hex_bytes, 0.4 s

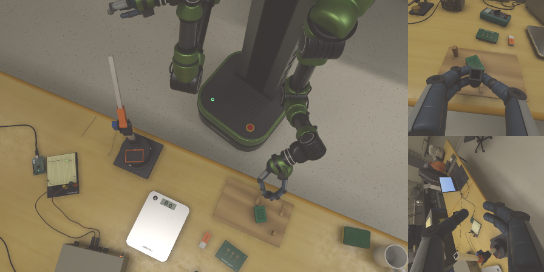R -252 881 641, -78 62 12, 59 65 47, 26, tips 0 -22 145, 12 21 146, -12 21 146. L 228 1275 162, -28 60 -75, -93 1 36, 12, tips 0 14 144, 12 -15 146, -12 -15 146. Base. Camera 2130, 0 96 28, 100 0 0

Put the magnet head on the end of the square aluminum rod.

800800800800800800CC2800800800800800800800800800976A5569E6DFA67AABFFF800800800800800800800800800800800800
